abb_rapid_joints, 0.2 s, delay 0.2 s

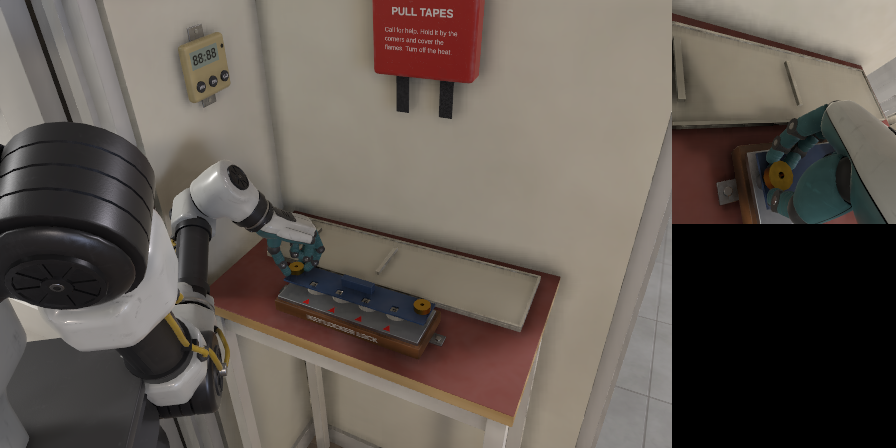R joints 19 -2 86 -38 -93 69, 482 -313 930, 0 0 -100, 27 -96 0, 20, tips 10 28 124, 26 61 125, 6 65 126, -10 43 56, -22 42 51. Torso joints 452. Base. Camera -312 -335 1525, 84 -6 -54, -11 -99 -6
MoveAbsJ [19.2,-2.4,86.1,-37.7,-93.1,68.8], vmax, fine, tool0;
g_MoveTo 20.1;
Set_thumb [10.0,27.9,124.4];
Set_index [26.4,60.7,125.2];
Set_middle [6.3,65.4,125.5];
Set_ring [-10.0,43.0,55.9];
Set_little [-21.9,41.7,50.5];
Set_torso [451.6];
Set_base [0.0,0.0,0.0];

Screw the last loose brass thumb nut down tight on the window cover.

MoveAbsJ [19.3,-2.3,85.9,-37.8,-93.8,69.5], vmax, fine, tool0;
g_MoveTo 55.9;
Set_thumb [14.8,9.8,123.4];
Set_index [24.2,80.8,125.1];
Set_middle [6.1,79.3,125.4];
Set_ring [-10.0,41.4,61.1];
Set_little [-21.4,39.6,55.1];
